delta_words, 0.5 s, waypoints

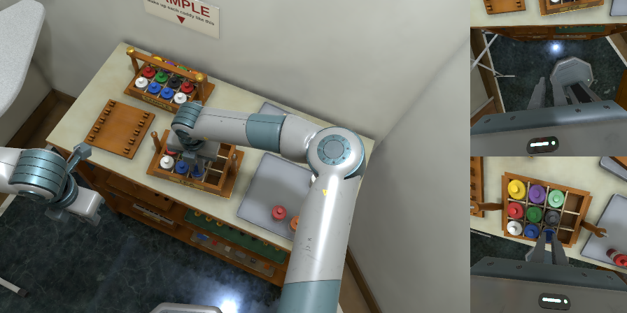R -76 996 437, 0 100 0, 97 0 -24, 15. L -302 840 239, 0 100 0, 96 0 -29, 17. Base. Camera 1087, 3 90 43, 100 -3 0

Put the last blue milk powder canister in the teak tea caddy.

R left 1 down 12 tipaway 0 close 14 L right 0 tipaway 0 B500500500
